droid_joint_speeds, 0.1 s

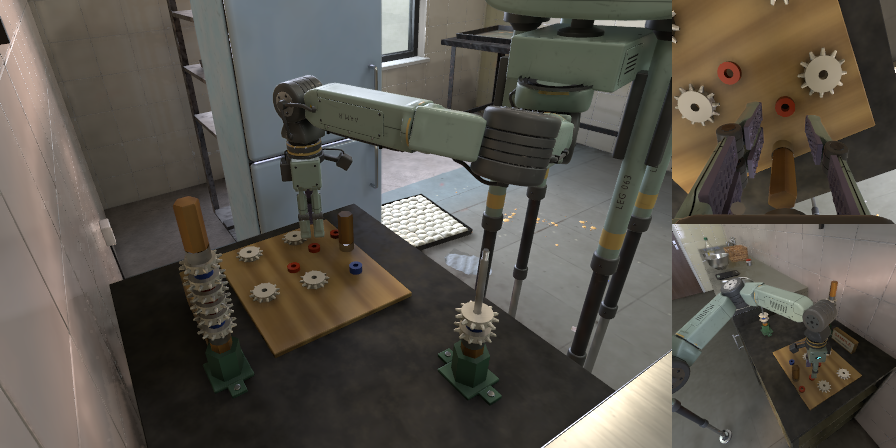R joints -22 105 84 105 73 92 136, 629 -260 76, -1 0 -100, -65 -76 0, 41. Torso joints 586. Base. Camera 1101 343 525, -57 -64 -51, -73 69 -5

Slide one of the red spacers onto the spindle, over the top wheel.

[0.05, -0.05, 0.12, 0.05, 0.15, -0.08, 0.04, 0.66, 0.000, 0.000, 0.000, 0.00]
